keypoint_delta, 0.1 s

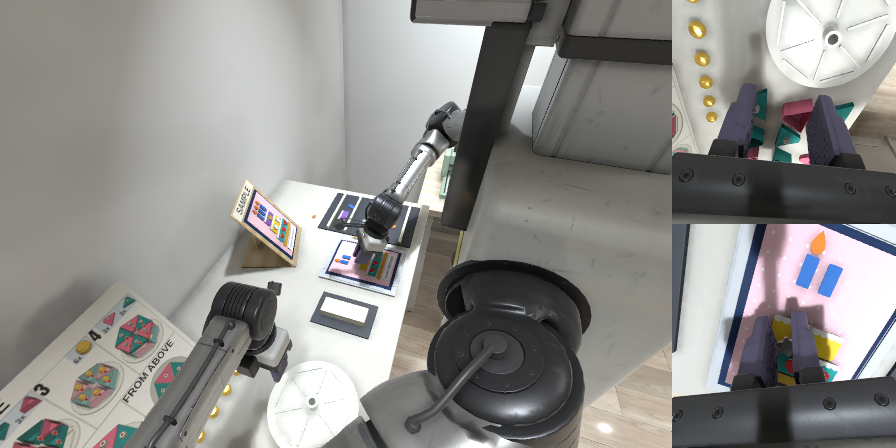R 46 711 646, -36 93 -6, -17 0 99, 15. L -147 579 271, 0 100 0, 94 0 -34, 44. Base. Camera 763, -2 67 74, 100 4 0

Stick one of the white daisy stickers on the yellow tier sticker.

R501502501496500513501500483 L500500500 B500500500
